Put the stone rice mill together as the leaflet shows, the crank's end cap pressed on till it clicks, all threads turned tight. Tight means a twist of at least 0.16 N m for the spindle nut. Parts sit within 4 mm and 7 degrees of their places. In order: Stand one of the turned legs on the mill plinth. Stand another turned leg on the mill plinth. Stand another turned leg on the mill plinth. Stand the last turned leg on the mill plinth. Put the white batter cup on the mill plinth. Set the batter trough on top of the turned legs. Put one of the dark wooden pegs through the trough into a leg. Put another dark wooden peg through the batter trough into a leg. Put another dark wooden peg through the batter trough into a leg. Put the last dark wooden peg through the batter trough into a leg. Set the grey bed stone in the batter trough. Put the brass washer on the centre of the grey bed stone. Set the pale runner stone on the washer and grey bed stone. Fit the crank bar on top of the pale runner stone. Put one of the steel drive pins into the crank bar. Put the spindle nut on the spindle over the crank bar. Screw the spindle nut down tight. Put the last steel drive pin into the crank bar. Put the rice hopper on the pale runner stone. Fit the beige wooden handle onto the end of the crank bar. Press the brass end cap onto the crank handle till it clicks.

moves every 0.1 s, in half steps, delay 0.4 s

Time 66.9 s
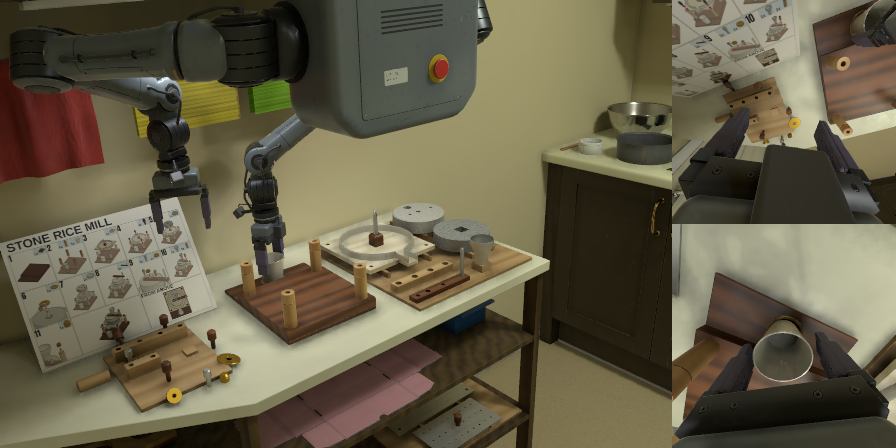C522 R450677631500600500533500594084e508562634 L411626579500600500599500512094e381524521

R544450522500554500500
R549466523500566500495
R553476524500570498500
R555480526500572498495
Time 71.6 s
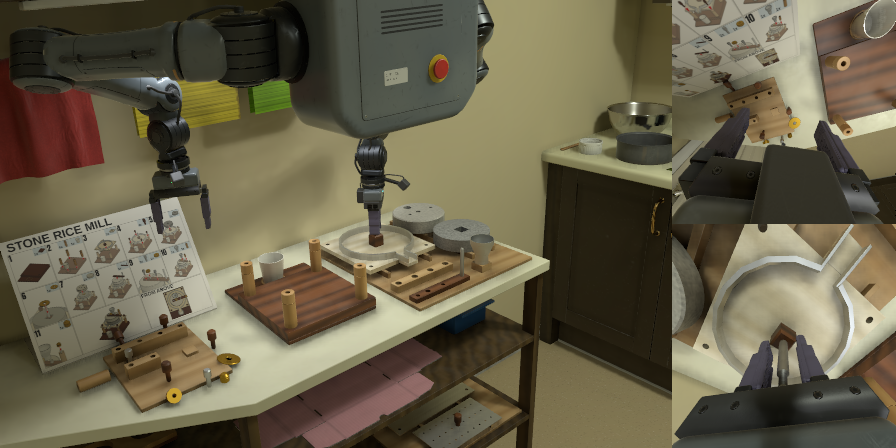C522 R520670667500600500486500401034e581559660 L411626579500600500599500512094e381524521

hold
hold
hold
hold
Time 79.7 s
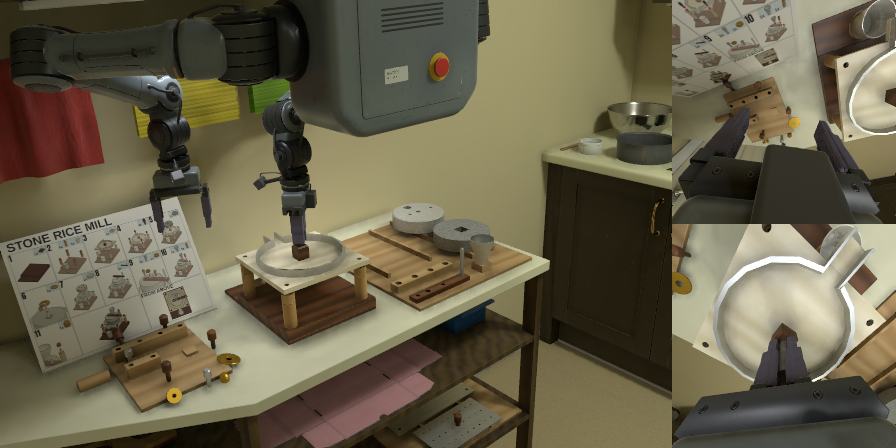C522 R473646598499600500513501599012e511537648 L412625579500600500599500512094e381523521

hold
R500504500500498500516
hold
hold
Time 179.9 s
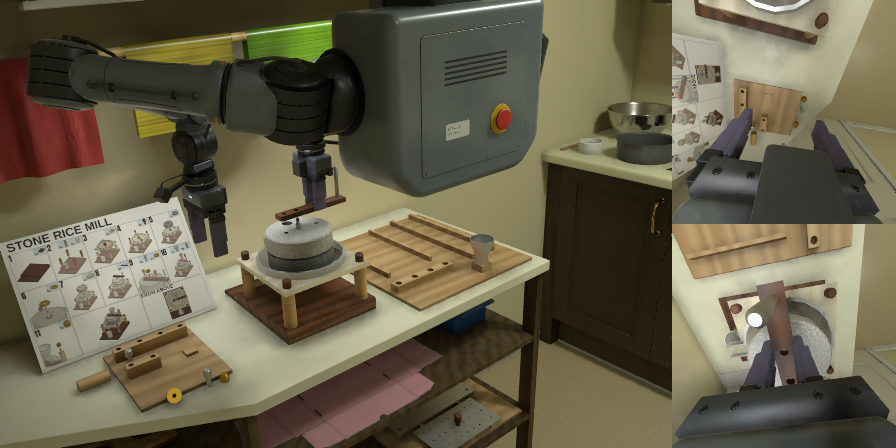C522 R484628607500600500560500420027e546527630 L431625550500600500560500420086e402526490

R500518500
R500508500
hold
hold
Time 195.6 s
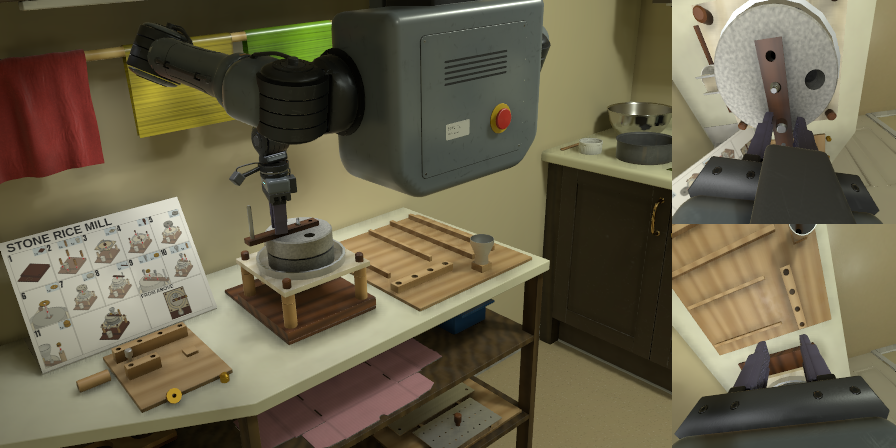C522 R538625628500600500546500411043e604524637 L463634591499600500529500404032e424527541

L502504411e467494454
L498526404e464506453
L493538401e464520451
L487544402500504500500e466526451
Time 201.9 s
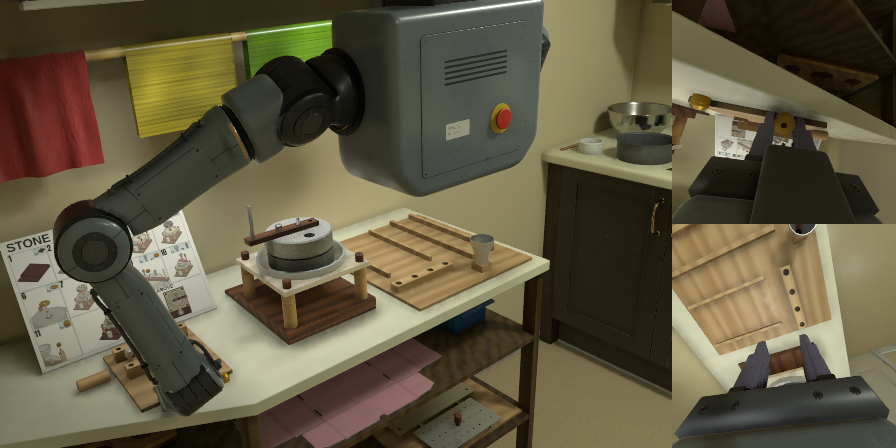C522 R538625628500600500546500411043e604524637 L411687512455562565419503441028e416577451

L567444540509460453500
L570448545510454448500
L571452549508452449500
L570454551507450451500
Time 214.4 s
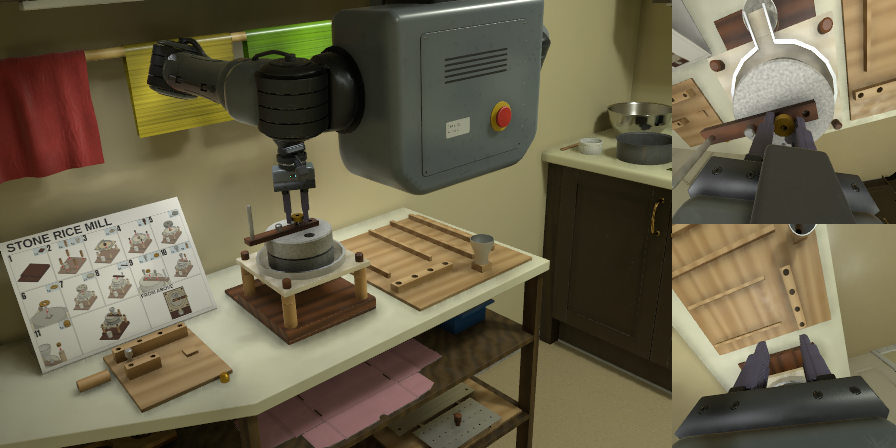C522 R539625628500600500546500411043e604524637 L473632599500600501600500505029e429534547

L500500500500606500500
L500500500500606500500e515468505
L500500500500606500500
L500500500500606500500
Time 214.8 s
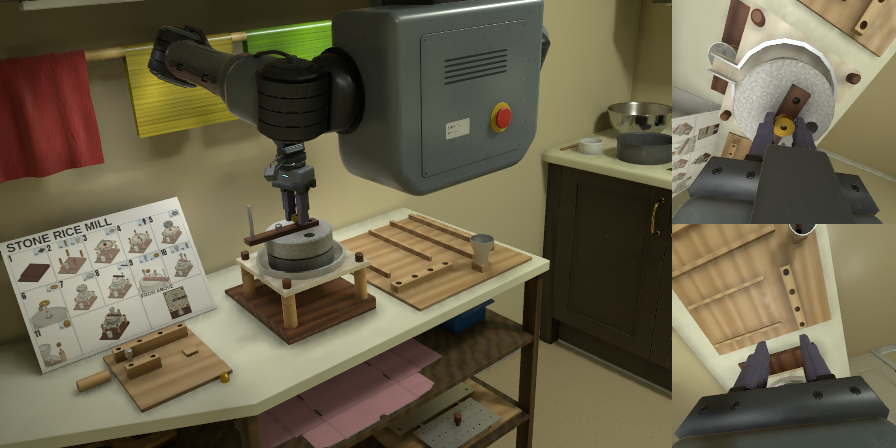C522 R538625628500600500546500411043e604524637 L473632599501600501573500431029e431529547

L500500498500606500500e522466507
L500500498500608500500
L500500498500608500500e513482503
L500500498500606500500e506490501
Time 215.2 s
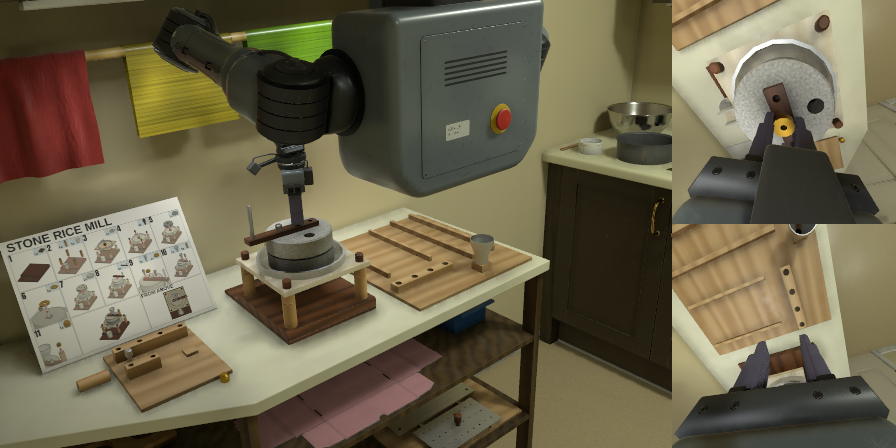C522 R538625628500600500546500411043e604524637 L472632599501600500499500400029e435522549

L500500498500606500500e502498501
L500500498500606500500e500500500
L500500498500606500500e500502500
L500500498500606500500e496504499
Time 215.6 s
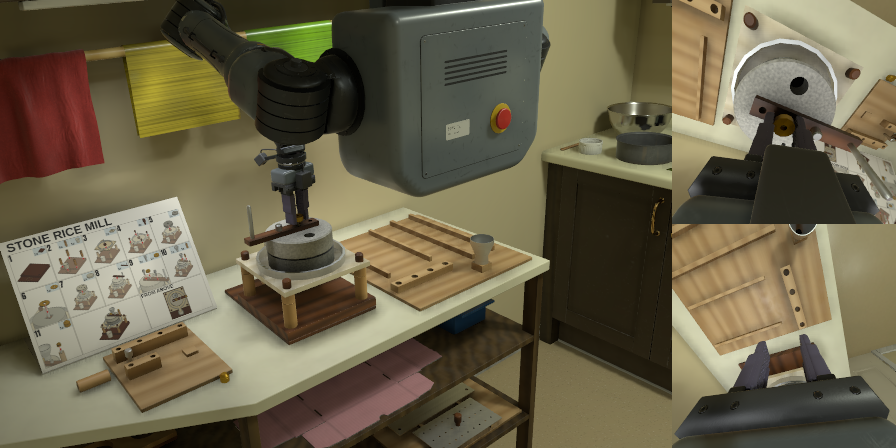C522 R539625628500600500546500411043e604524637 L473632599501600499426500433029e439516550

L500500498500606500500e496504499
L500500498500606500500e500500500
L500500498500606500500e498500499
L498500499500606500500e500496498
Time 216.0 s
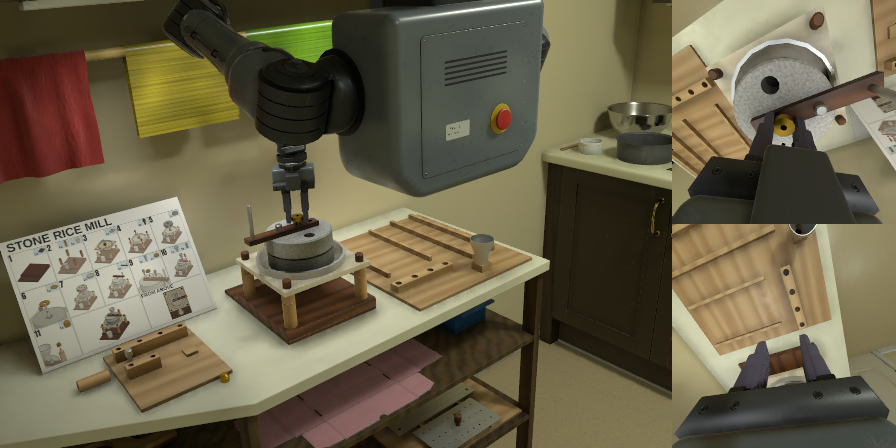C522 R539625628500600500546500411043e604524637 L473632599500600499400500509029e440516551

L498500499500606500500e500496498
L498500499500606500500e498500499
L498500499500606500500e498500499
L498500499500606500500
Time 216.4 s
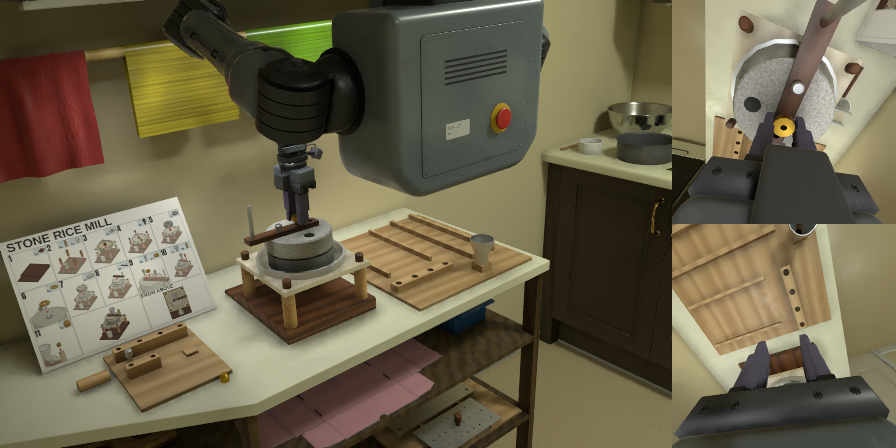C522 R539625628500600500546500411043e604524637 L473632599499600500438500579029e440516551

L498500499500606500500
L498500499500606500500
L498500500500582500500
L498500500500538500500
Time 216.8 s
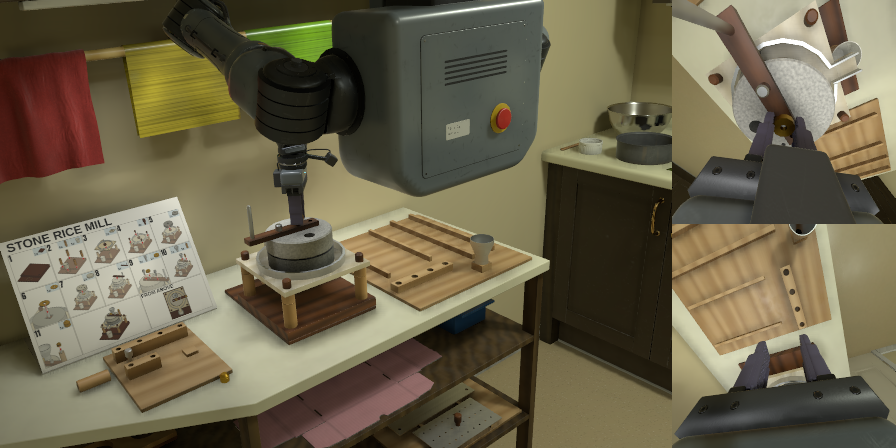C522 R538625628500600500546500411043e604524637 L473632599499600500516500599029e440516551

hold
hold
L498500500500500500510
L498500500500500500509
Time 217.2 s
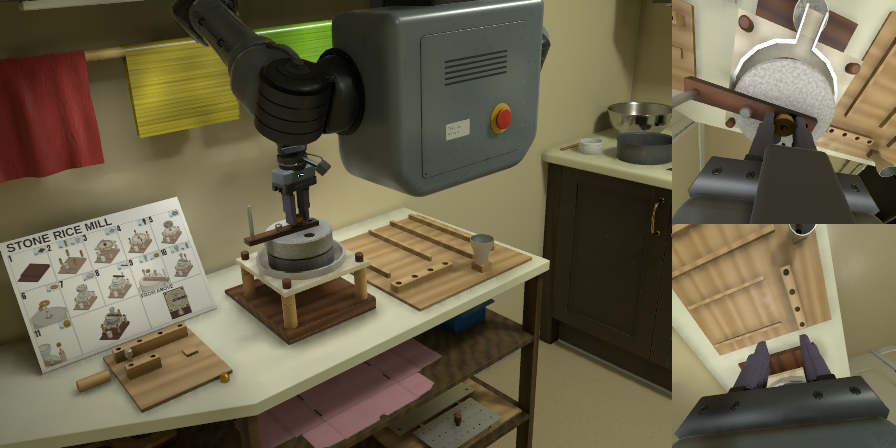C522 R538625628500600500546500411043e604524637 L473633599500600500574500567029e444511551

hold
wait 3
L502500500500492500500
L500500500500454500500
L500500500500414500500
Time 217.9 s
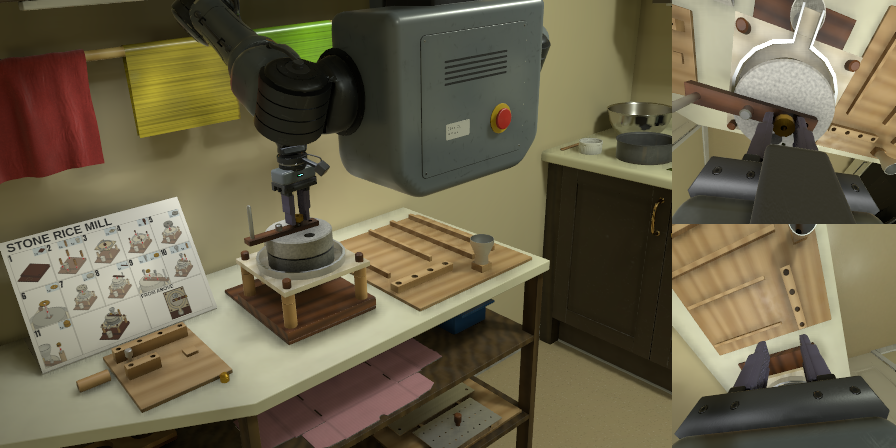C522 R538625628500600500546500411043e604524637 L473633599499600500575500567038e445510551

L500500500500398500500
L500500500500394500500
L500500500500394500500
L500500500500394500500
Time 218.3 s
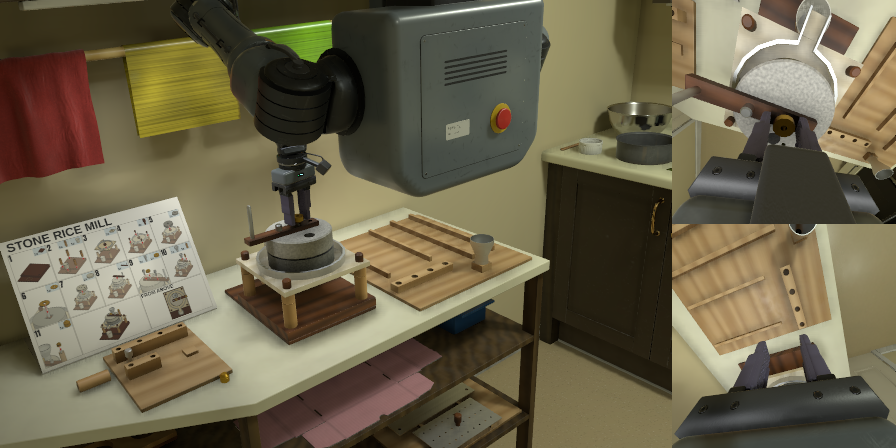C522 R538625628500600500546500411043e604524637 L472632599499600500563500577038e443512551

L500500500500394500500
L500500500500394500500
L500500500500394500500e489522496
L500500500500392500500
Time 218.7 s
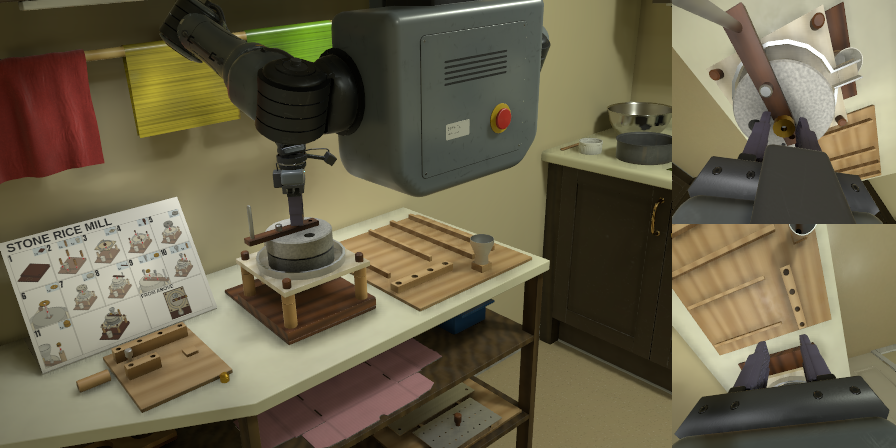C522 R538625628500600500546500411043e604524637 L472632599500600500488500599038e438518550

L500500500498394500500
L502500500498394500500
L500500500500394500500
L500502500500394500500
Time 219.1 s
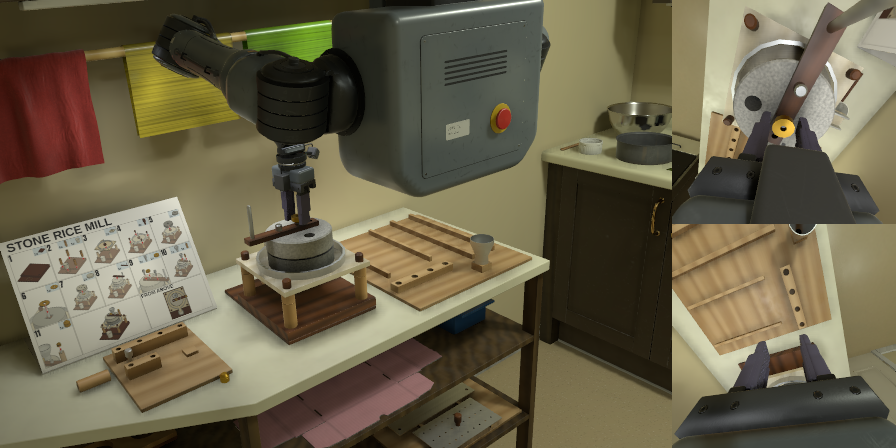C522 R538625628500600500546500411043e604524637 L472632599500600499419500559038e434525549

L500500500500394500500e495518497
L500500500500394500500e498500499
L500500500500394500500
L500502500498394500500e500502500
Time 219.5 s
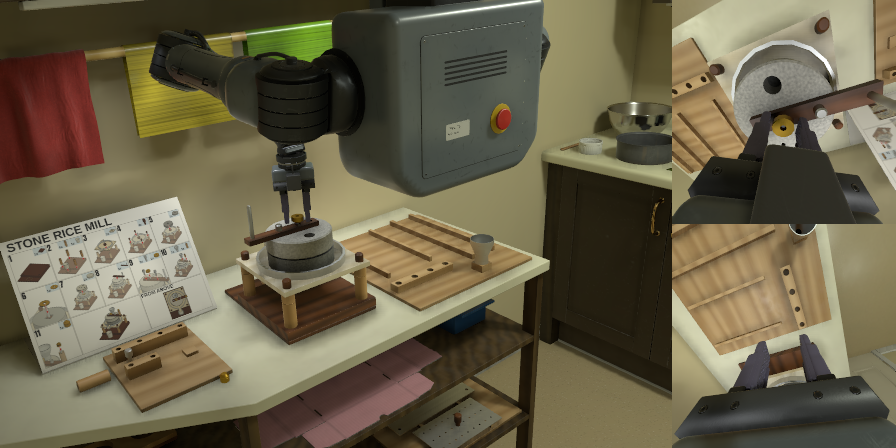C522 R539625628500600500546500411043e604524637 L473632599501600499402501481038e431532547

L500502500498394500500e500500500
L500498500500394500500e502498500
L500498500500394500500e495500497
L500500500500394500500e500498500
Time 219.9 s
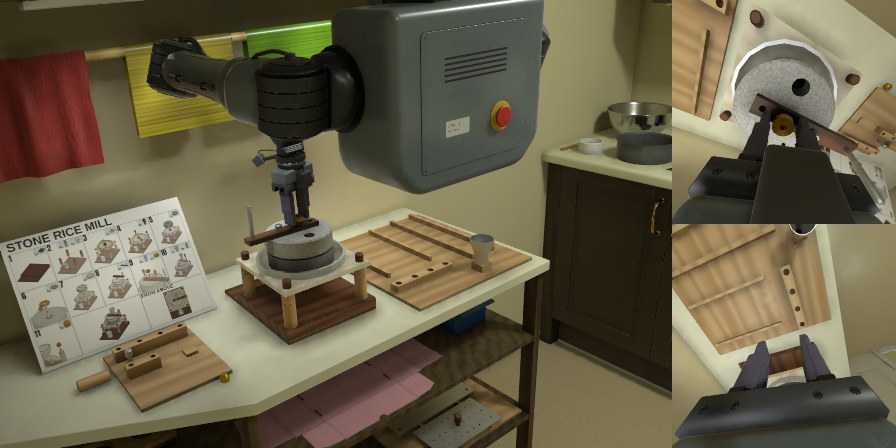C522 R538625628500600500546500411043e603524637 L473632599501600500448501415038e429535546

L500500502500394500500e502498501
L501500498498394500500e502506501
L502500500500394500500e500498500
L500502500500394500500e500498500
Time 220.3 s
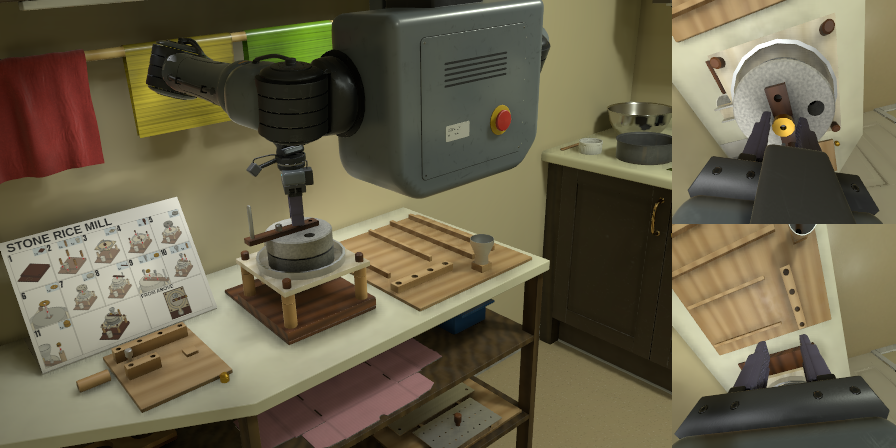C522 R539625628500600500546500411043e604524637 L472632599501600500526500404038e429535546

L498500500500392500500e502494501
L500500500500400500462
L500498500500440500500
L500500500500480498500
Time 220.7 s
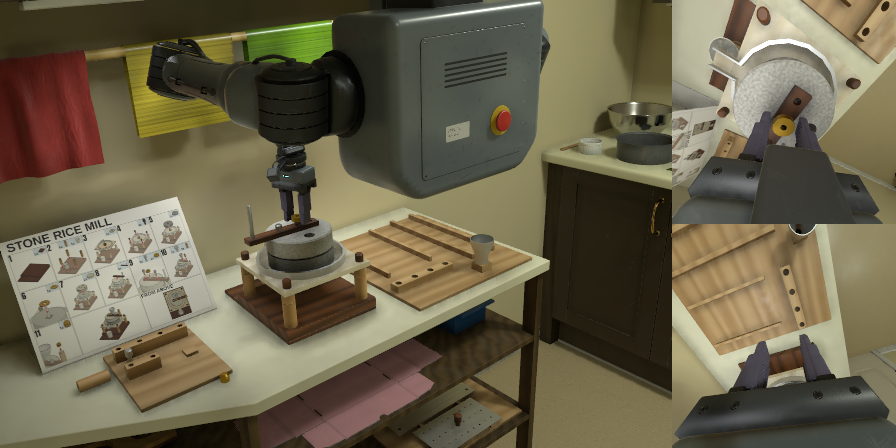C522 R539625628500600500546500411043e604525637 L473633599500600501588500453038e429535546

L500500500
hold
hold
L498500500500508500500
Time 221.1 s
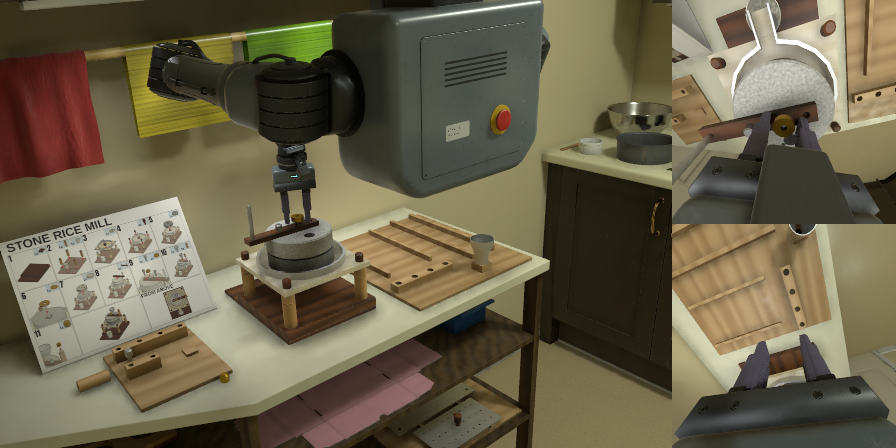C522 R538625628500600500546500411043e604524637 L473632599500600501598500519038e429536546

L498500500500546500500
L498500500500586500500e507476504
L500500500500604500500
L500500500500606500500e512468505
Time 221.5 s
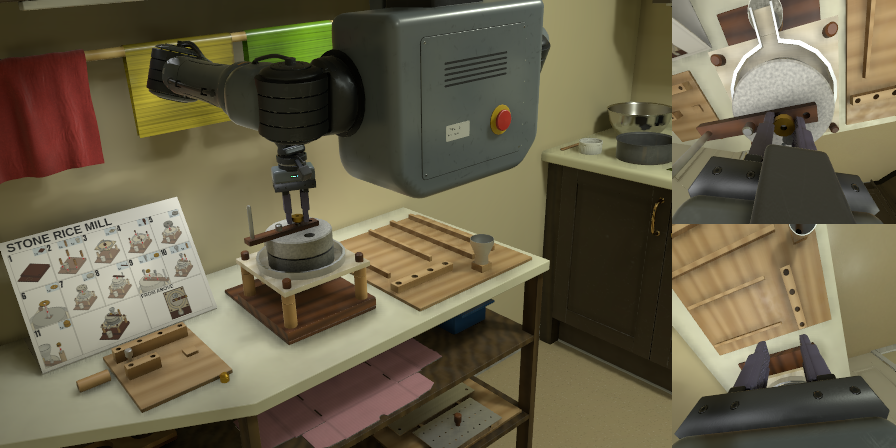C522 R539625628500600500546500411043e604524637 L473632599500600501598500520029e429536546

L500500500500606500500
L500500500502606500500
L500500500502606500500e514468505
L500500500500608500500
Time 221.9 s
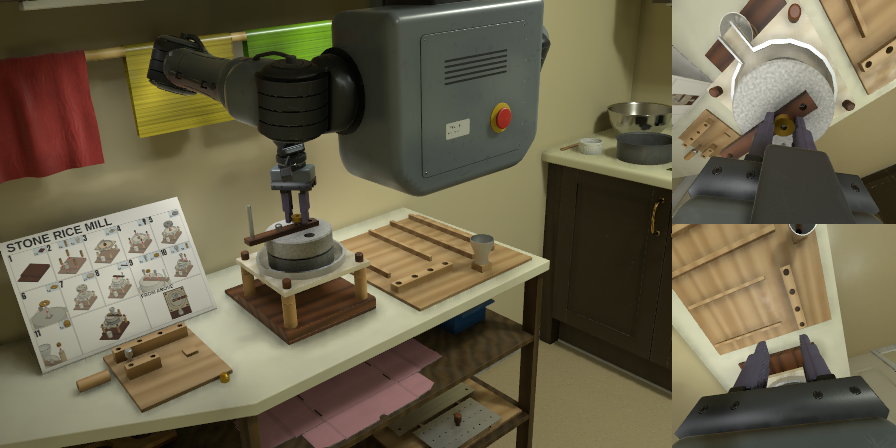C522 R538625628500600500546500411043e604524637 L473632599501600501594500466029e430532547

L500500500500608500500
L500500500502606500500e520470506
L500500498502606500500
L500500498500606500500
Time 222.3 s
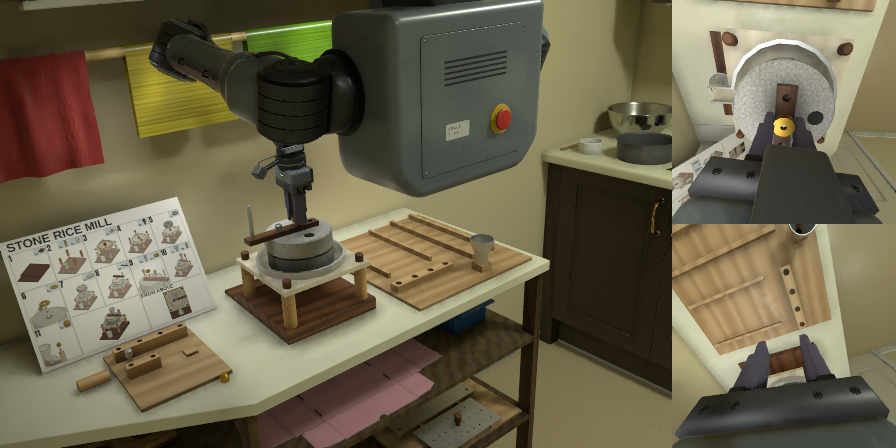C522 R538625628500600500546500411043e604524637 L473632599501600500539500408029e433525548

L500500498500606500500e514484505
L500500498502606500500e500498500
L500500498502606500500e500500500
L500500498500606500500e500500500
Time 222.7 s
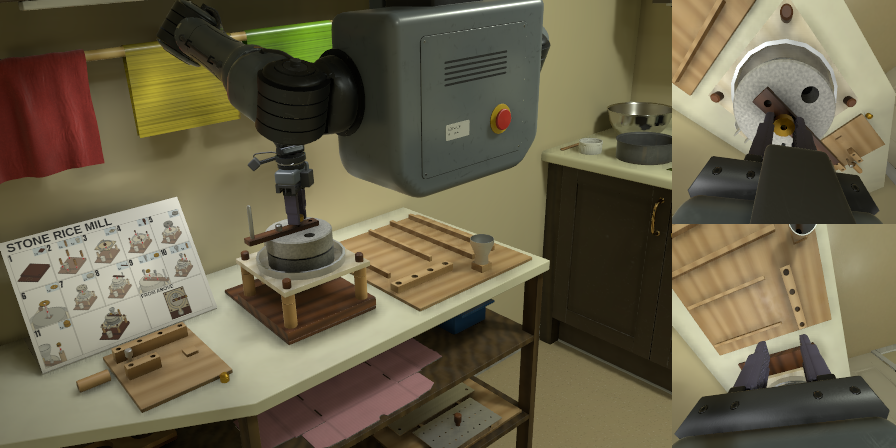C522 R539625628500600500546500411043e604524637 L473633599501600499459500409029e437518550

L500500498500606500500e500500500
L500500498500606500500e498500499
L500500498500606500500e498502499
L500500498500606500500e500498500
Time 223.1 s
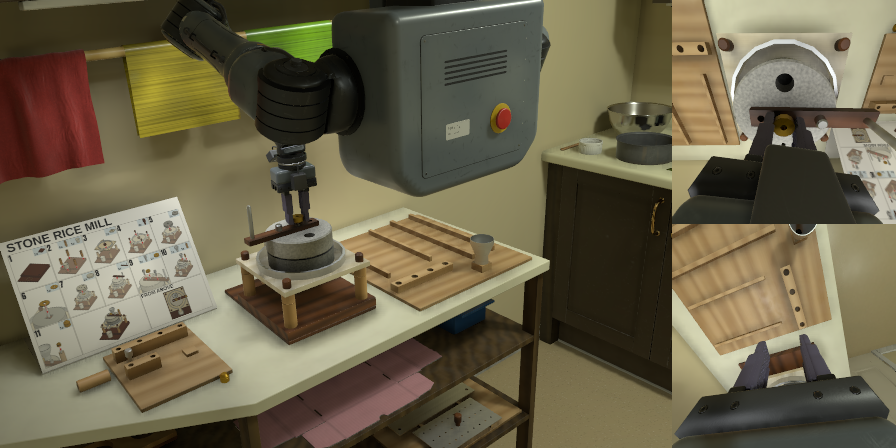C522 R538625628500600500546500411043e604524637 L473633599500600499405500468029e439516551

L498500499500606500500e498500499
L498500499500606500500e500496498
L498500499500606500500e500498498
L498500499500606500500e495500497
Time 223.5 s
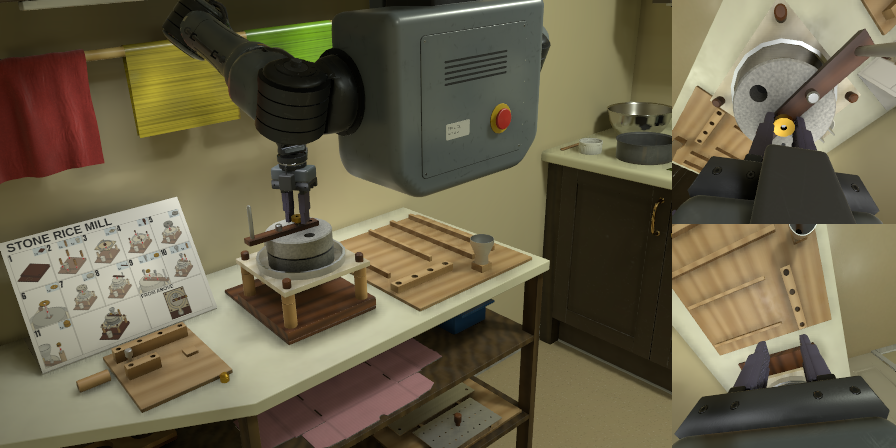C522 R538625628500600500546500411043e604524637 L473633599500600499412500548029e440517551

L498500499500606500500e500498500
L498500499500606500500
L498500499500606500500
L498500499500600500500
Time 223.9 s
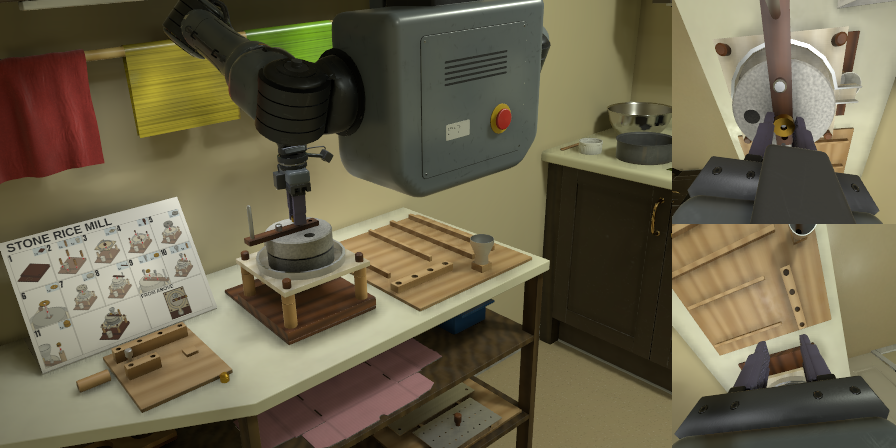C522 R539625628500600500546500411043e604524637 L473633599499600500475500597029e440516551

L498500500500562500500
L498500500500520500500
hold
hold
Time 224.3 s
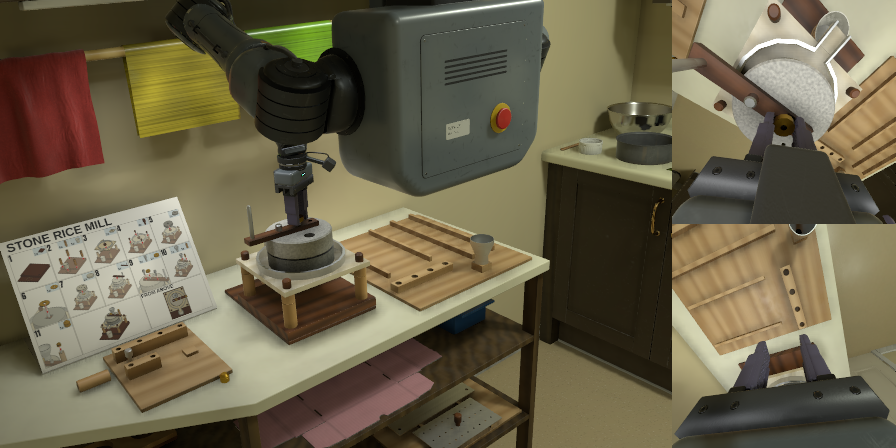C522 R538625628500600500546500411043e604524637 L473633599499600500554500584029e442513551

L498500500500500500510
L498500500500500500509
hold
hold
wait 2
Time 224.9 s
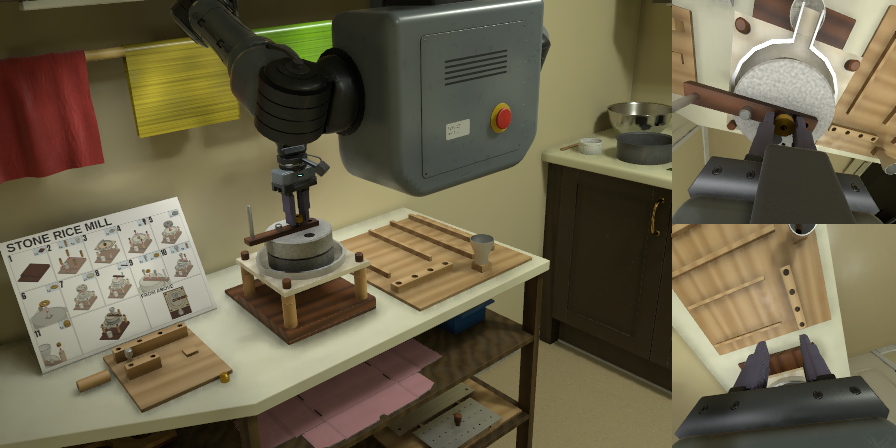C522 R539625628500600500546500411043e604524637 L473633599500600500575500566029e444511551

L502500500500476500500
L500500500500432500500
L500500500500402500500
L500500500500394500500
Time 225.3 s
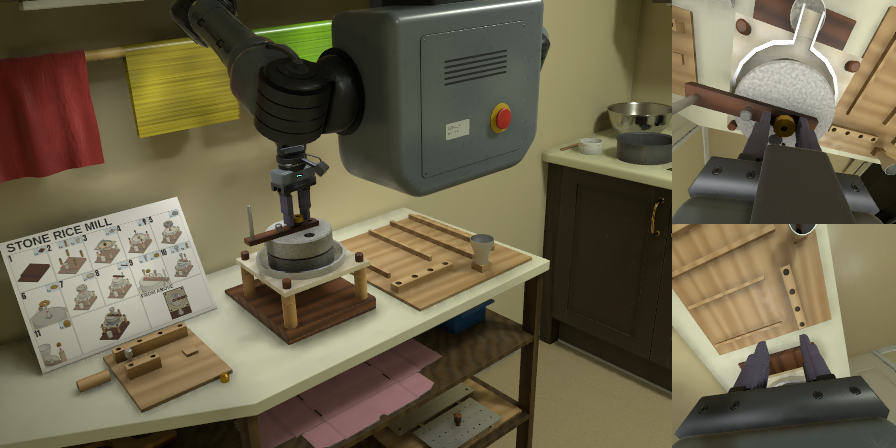C522 R538625628500600500546500411043e604524637 L472633599500600500575500566038e444511551

L500500500500394500500
L500500500500394500500
L500502500500394500500
L500502500500394500500
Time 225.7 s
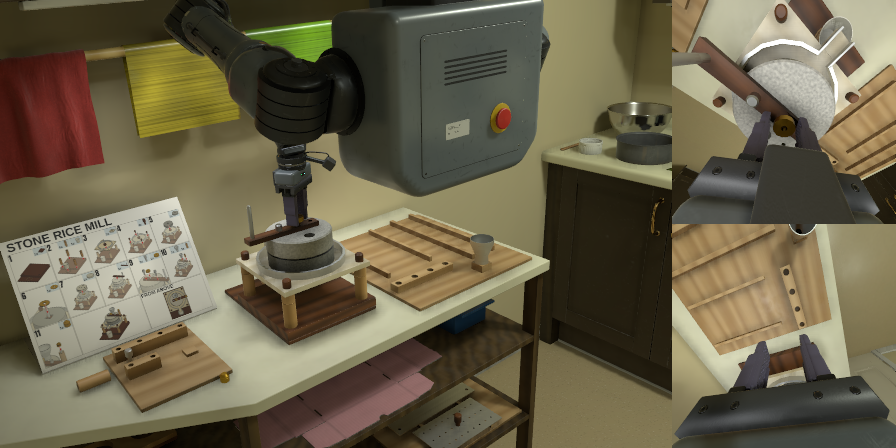C522 R538625628500600500546500411043e604524637 L472633599499600500529500596038e441515551

L500500500500394500500e489522496
L500500500500394500500
L500500500498394500500
L500500500498394500500
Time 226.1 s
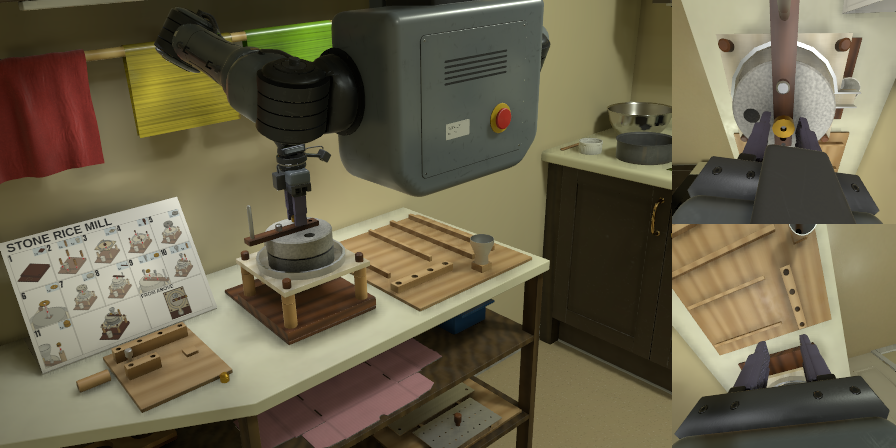C522 R538625628500600500546500411043e604524637 L472633599500600500449500586038e435522549

L500500500500392500500
L500500500500392500500
L500500500500394500500e493522496
L502500500500394500500e498502499
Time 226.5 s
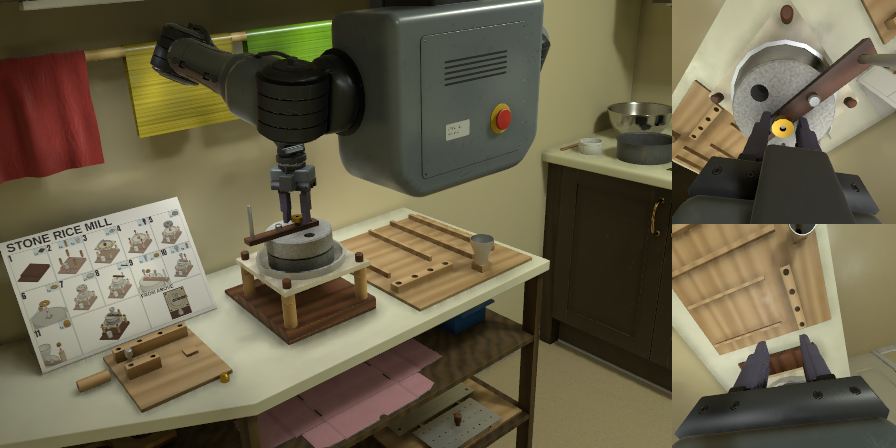C522 R538625628500600500546500411043e604524637 L473633599500600499402501522038e432528548

L500500500500394500500
L500500502498394500500e502502501
L500502500498394500500e502500501
L500498500500394502500e495502497
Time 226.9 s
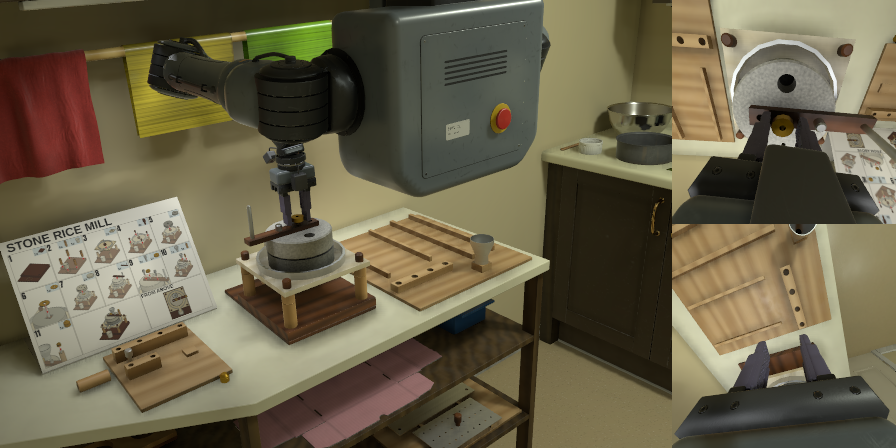C522 R538625628500600500546500411043e604524637 L472633599501600499418501443038e430534547

L500500500500392500500e495500497
L500502500500394500500e500498500
L500500500500394500500e500494500
L502498500500394500500
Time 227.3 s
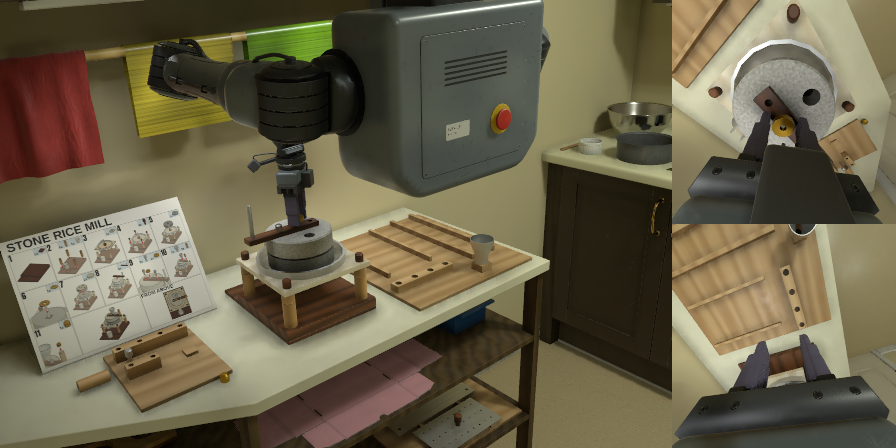C522 R539625628500600500546500411043e604524637 L473633599501600500486500401038e429535547

L500500500500392500500e500500500
L500502500500392500500e502498501
L500498500500394500500e502496501
L500500500500394498500e498502499
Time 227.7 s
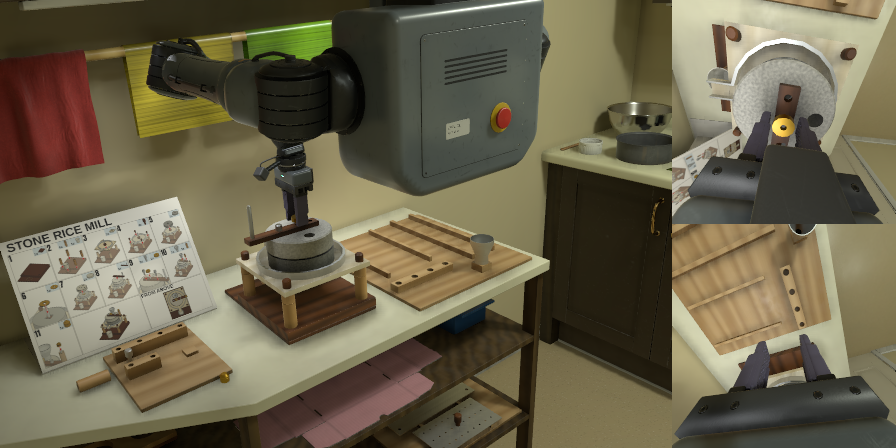C522 R538625628500600500546500411043e604524637 L472633599501600501563500422038e429535546

L500500500500418498462
L500500500500462500500
L500500500
hold
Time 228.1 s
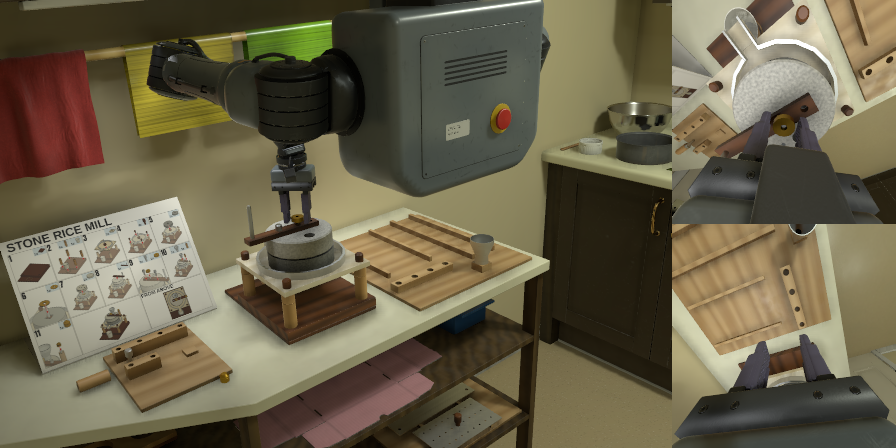C522 R538625628500600500546500411043e604524637 L473633599500600501600500494038e429535546

hold
hold
L500500500500524500500
L500500500500568500500
